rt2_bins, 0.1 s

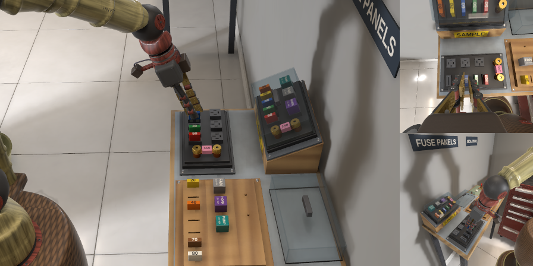R 425 386 74, 36 4 -93, 13 -99 1, 8. Camera 548 -599 906, -8 73 -68, 99 10 0

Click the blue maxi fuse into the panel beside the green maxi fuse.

0 128 128 128 128 128 128 255
